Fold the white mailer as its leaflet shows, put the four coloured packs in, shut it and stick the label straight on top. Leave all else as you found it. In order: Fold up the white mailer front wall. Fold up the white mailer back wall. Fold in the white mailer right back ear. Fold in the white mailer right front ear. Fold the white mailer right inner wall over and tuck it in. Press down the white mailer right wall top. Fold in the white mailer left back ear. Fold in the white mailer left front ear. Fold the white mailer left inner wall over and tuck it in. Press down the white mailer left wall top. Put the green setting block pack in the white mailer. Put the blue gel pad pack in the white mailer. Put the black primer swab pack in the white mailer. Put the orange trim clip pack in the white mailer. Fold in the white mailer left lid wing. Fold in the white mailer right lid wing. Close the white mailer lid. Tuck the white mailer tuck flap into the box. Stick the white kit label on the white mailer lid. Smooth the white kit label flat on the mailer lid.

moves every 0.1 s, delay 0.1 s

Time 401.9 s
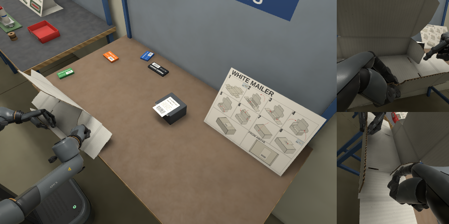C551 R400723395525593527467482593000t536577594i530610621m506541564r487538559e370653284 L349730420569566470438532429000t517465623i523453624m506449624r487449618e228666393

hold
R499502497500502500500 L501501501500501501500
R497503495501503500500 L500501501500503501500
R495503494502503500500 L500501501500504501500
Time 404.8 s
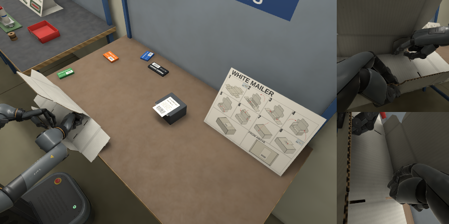C551 R390724416548579538481467593000t536577594i530611620m506541564r487538559e350669295 L349730420564568466432531434000t516465623i523453624m506449624r487449618e226667400

R513499470490489505500e551468478
R521494469488488508500e561459483
R529491471488488509500i500499500e557457490
R529490475489490509500e540466496
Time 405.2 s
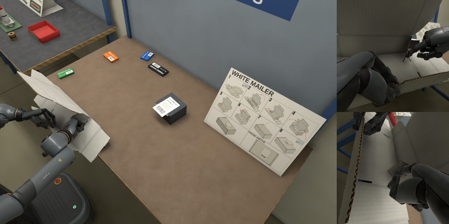C551 R394724405537587533469478593000t536577594i530611620m506541564r487538559e370657287 L349730420564569466432531434000t516465623i523453624m506449624r487449618e226667400

R519492486493494506500i500499501
hold
hold
R500500500500500500500
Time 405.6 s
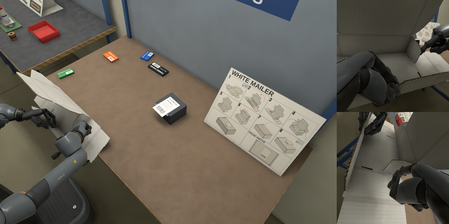C551 R402721398526593527461485591000t536577594i530610621m506541564r487538559e380648286 L349730420564569465431531434000t516465623i523453624m506449624r487449618e226667400

hold
hold
R499505478498501502500
R498510456497503504500
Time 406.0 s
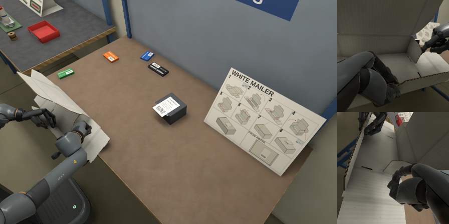C551 R402721398526593527461485591000t536577594i530610621m506541564r487538559e380648286 L349730420564569465431531434000t516465623i523453624m506449624r487449618e226667400

R497512447497503504500
R495512449498503504500
R488516454498503503500
R480521461499503502500
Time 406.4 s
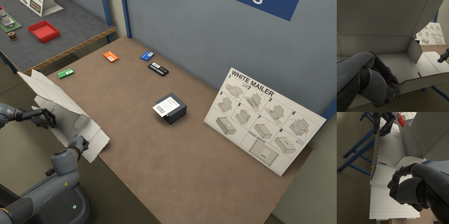C551 R400725378521595522466486593000t536577594i530610621m506541564r487538559e369642276 L349730420564569466431531434000t516465623i523453624m506449624r487448618e226667400

R472520476500503501500e462504491
R468516492e473505496
R472507511499501500500e496502501
R481498524498499501500e520499504 Lt507465483i498524485r500502499
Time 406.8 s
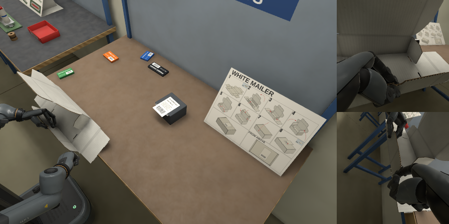C551 R391732366520596521470485594000t536577594i530610621m506541564r487538559e354643272 L349730420564569465431531434000t516465623i523453624m506449624r487448618e226667400

R500489527497496501500e540495508
R516484523496494502500e548491511
R519481524495492503500i500501499
R514482528494492503500
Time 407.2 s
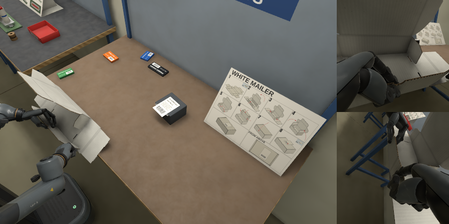C551 R387730376519597518466489593000t536577594i529610621m506541564r487538559e368641275 L349730420564569466432531434000t516465623i524452624m506449624r487448618e226667400

R505483531495493500500
R496484533495494497500
R486486530493496495500
R479489526490499495500
